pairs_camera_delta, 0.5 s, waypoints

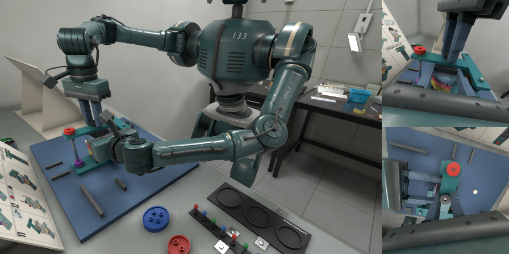R -277 -16 555, -2 89 46, -95 -16 26, 24. L -258 25 553, -71 -18 68, 70 -30 65, 51. Base. Camera 1249, 3 -89 -46

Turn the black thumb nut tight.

R: position x=+0 y=+0 z=+0 rotation rx=-1.8 ry=+60.6 rz=+31.3 grip=-24 | L: position x=+0 y=+0 z=+0 rotation rx=+0.0 ry=+0.1 rz=+0.0 grip=-9 | base forward=+0 left=+0 turn_left=+0.0
